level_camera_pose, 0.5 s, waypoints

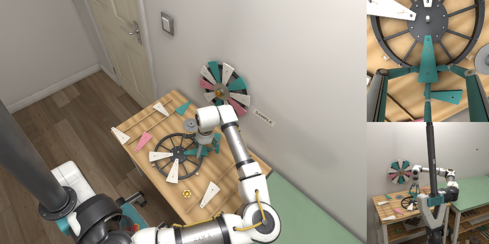R 100 843 396, 4 100 1, 41 -3 91, 49, tips 0 -30 199, 27 16 199, -26 15 199. Camera 867, 0 83 56, 100 -1 0
R525711349504600501541497591049t500500500i500500500m500500500

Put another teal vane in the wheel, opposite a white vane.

R525710349504600501541497591057t500495500i502501500m496503500
